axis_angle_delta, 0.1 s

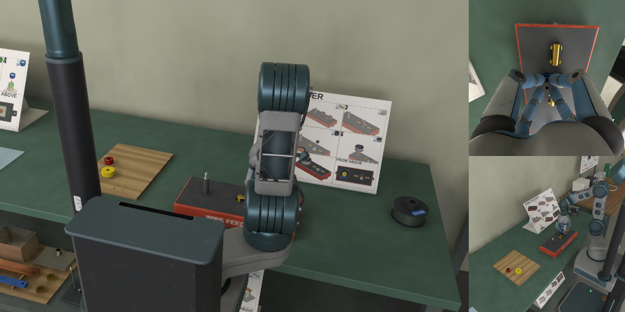R 415 -84 88, 0 0 -100, -72 69 0, 20, tips 0 -19 157, 20 0 156, 0 20 157, -19 0 156. Base. Camera -602 -228 816, 83 19 -52, 25 -97 5

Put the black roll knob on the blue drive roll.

position: 0.1 -0.1 -0.1; rotation: 0.00 0.00 -1.00 28.4; gripper: 0.5; thumb: 0.0 0.9 -0.5; index: -1.5 -0.1 -0.8; middle: 0.1 -1.7 -0.9; ring: 1.3 -0.1 -0.7
base: 0.0 0.0 0.0
